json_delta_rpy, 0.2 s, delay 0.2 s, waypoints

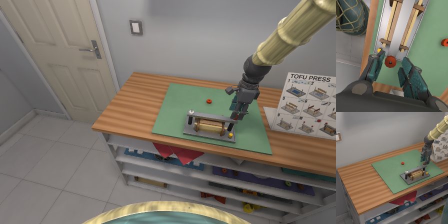R 649 -289 151, 1 0 -100, 99 -17 1, 45. Base. Camera 132 3 640, 72 3 -70, 5 -100 0

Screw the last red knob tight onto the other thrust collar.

{"arm": {"position": {"x": 48.1, "y": 14.9, "z": 12.7}, "rotation": {"roll": 0.0, "pitch": 0.0, "yaw": 23.6}}}
